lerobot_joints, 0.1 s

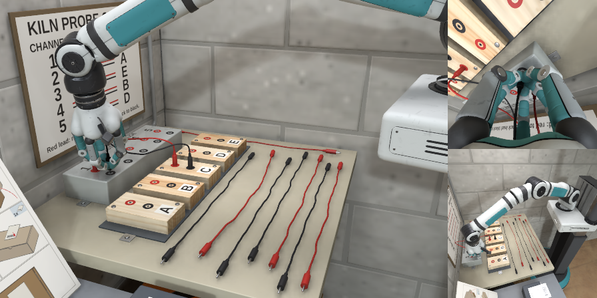R joints -27 66 53 -15 64 28, 712 272 88, 7 -22 -97, 99 10 5, 5, tips 0 -10 144, 9 -4 141, 6 7 144, -4 12 145, -11 -7 146. Torso joints 767. Base. Camera 34 858 468, 50 -78 -38, -84 -54 0
{"j1.pos": -27.2, "j2.pos": 65.7, "j3.pos": 52.9, "j4.pos": -14.5, "j5.pos": 64.2, "j6.pos": 28.3, "grip.pos": 3, "thumb_x.pos": 0.0, "thumb_y.pos": -10.1, "thumb_z.pos": 144.0, "index_x.pos": 8.6, "index_y.pos": -3.7, "index_z.pos": 141.4, "middle_x.pos": 6.0, "middle_y.pos": 6.5, "middle_z.pos": 143.7, "ring_x.pos": -3.8, "ring_y.pos": 11.8, "ring_z.pos": 144.5, "little_x.pos": -11.0, "little_y.pos": -7.2, "little_z.pos": 145.5, "t1.pos": 767.2, "forward.pos": 0.0, "left.pos": 0.0, "turn_left.pos": 0.0}

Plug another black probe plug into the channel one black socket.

{"j1.pos": -27.2, "j2.pos": 66.3, "j3.pos": 52.8, "j4.pos": -14.5, "j5.pos": 63.7, "j6.pos": 28.4, "grip.pos": 8, "thumb_x.pos": 0.0, "thumb_y.pos": 8.9, "thumb_z.pos": 131.0, "index_x.pos": -13.4, "index_y.pos": 4.3, "index_z.pos": 124.4, "middle_x.pos": -11.0, "middle_y.pos": -15.5, "middle_z.pos": 121.7, "ring_x.pos": 11.2, "ring_y.pos": -15.2, "ring_z.pos": 121.5, "little_x.pos": 19.1, "little_y.pos": 6.8, "little_z.pos": 120.5, "t1.pos": 766.9, "forward.pos": -0.1, "left.pos": 0.2, "turn_left.pos": 0.0}
